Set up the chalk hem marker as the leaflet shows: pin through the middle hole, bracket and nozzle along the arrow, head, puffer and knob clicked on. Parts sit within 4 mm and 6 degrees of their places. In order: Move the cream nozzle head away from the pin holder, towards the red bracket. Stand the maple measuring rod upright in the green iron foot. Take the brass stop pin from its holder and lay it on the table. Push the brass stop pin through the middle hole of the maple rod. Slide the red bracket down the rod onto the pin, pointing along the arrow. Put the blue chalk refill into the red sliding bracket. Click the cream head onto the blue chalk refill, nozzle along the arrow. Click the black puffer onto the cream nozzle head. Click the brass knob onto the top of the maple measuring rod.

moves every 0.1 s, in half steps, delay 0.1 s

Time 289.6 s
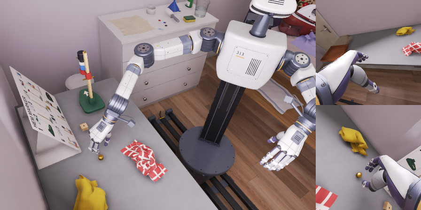C545 R459731406496600500435497424036t515521624i524572625m506573625r490540566l479539560e501669505 L619676375471594517551500586096t515512623i521394624m504394625r487393622l472396602e706682412

R494524487500504496500
R497512496500502500500
hold
hold
hold
hold
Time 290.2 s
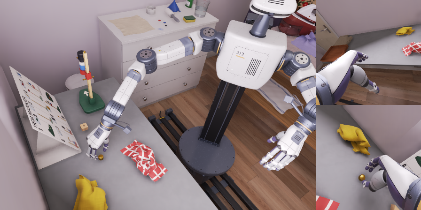C545 R458735404500600500433500426036t515521624i524572625m506573625r490540566l479539560e505672497 L619676375471594517551500586096t515512623i521394624m504394625r487393622l472396602e706682412

R500508500
R500518500
R500530500500502500500
R500536500t500504500i500495500m500495500
R500530500500500500500
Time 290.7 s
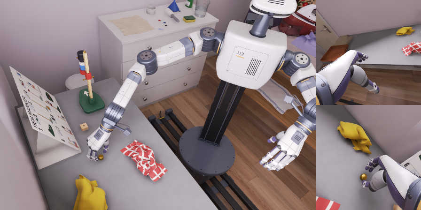C545 R458740404500600500432500427036t515522624i524572625m506573625r490540566l479539560e505674497 L619676375471594517551500586096t515512623i521394624m504394625r487393622l472396602e706682412

R500518500500498500500t500504500i500495500m500495500
R500506500t500504500i500494500m500495500
Ri500495500m500495500
Rt500504500i500494500m500495500
Rt500504500i500494500m500495500
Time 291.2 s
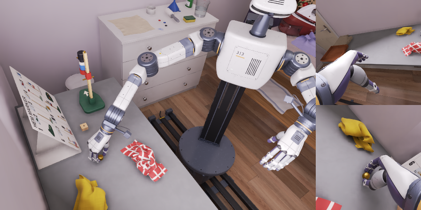C545 R458743404500600500433500426021t515527624i524563626m506564626r490540566l479539560e506676496 L619676375471594517551500586096t515512623i521394624m504394625r487393622l472396602e706682412

Rt500501500i500494500m500495500
Ri500498500m500499500
R500502500t500506499i499497499m500498499l500500499
Rt501512497i499496498m500497498r500500497l501500497
Rt501514497i499495498m500496498
